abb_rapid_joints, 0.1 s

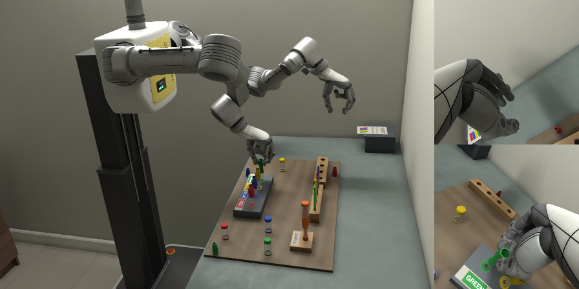R joints 92 41 -111 125 -146 65 -65, 489 -85 118, 0 1 -100, 99 17 0, 12, tips 16 36 134, 26 64 136, 7 63 136, -11 46 60. L joints 53 17 -35 92 19 -96 49, 740 61 257, 0 0 -100, -100 0 0, 30, tips 15 -28 134, 26 -73 135, 7 -74 135, -11 -44 71. Torso joints 850. Camera 770 -1354 793, -29 86 -42, 95 28 -10
T_ROB_R: MoveAbsJ [92.1,41.4,-110.6,124.6,-146.0,65.1,-64.6], vmax, fine, tool0;
T_ROB_R: g_MoveTo 11.7;
T_ROB_R: Set_thumb [16.0,35.5,134.5];
T_ROB_R: Set_index [25.9,64.1,135.6];
T_ROB_R: Set_middle [7.2,62.7,135.6];
T_ROB_R: Set_ring [-10.9,46.3,60.3];
T_ROB_L: MoveAbsJ [53.5,16.8,-35.1,92.1,19.3,-96.0,49.0], vmax, fine, tool0;
T_ROB_L: g_MoveTo 29.7;
T_ROB_L: Set_thumb [14.8,-27.6,134.5];
T_ROB_L: Set_index [26.0,-73.5,135.3];
T_ROB_L: Set_middle [6.8,-73.5,135.3];
T_ROB_L: Set_ring [-10.6,-43.5,71.3];
Set_torso [850.4];

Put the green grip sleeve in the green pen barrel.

T_ROB_R: MoveAbsJ [91.4,41.0,-110.7,124.3,-146.7,65.2,-64.4], vmax, fine, tool0;
T_ROB_R: g_MoveTo 0.0;
T_ROB_R: Set_thumb [16.7,45.7,131.2];
T_ROB_R: Set_index [24.8,58.5,133.8];
T_ROB_R: Set_middle [6.9,57.4,133.4];
T_ROB_R: Set_ring [-10.9,45.5,60.6];
T_ROB_L: g_MoveTo 29.5;
T_ROB_L: Set_thumb [14.8,-28.4,134.5];
T_ROB_L: Set_index [26.0,-72.8,135.3];
T_ROB_L: Set_middle [6.8,-72.8,135.3];
T_ROB_L: Set_ring [-10.6,-43.5,70.7];
